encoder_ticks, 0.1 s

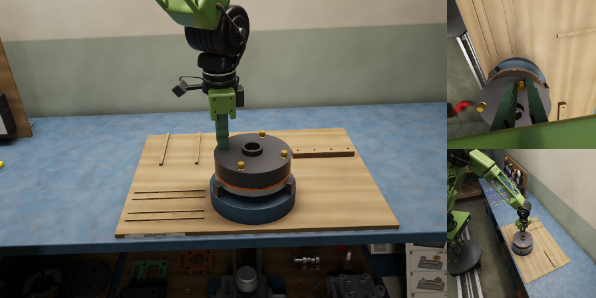R joints 4 31 106 0 43 -132, 799 -51 128, 0 0 -100, 79 62 0, 19. Torso joints 577. Base. Camera 218 -441 538, 71 48 -51, 54 -84 -4
2093,2400,3257,2048,2538,545,19,577,0,0,2048

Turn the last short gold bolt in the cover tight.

2093,2400,3257,2048,2538,536,19,577,0,0,2048
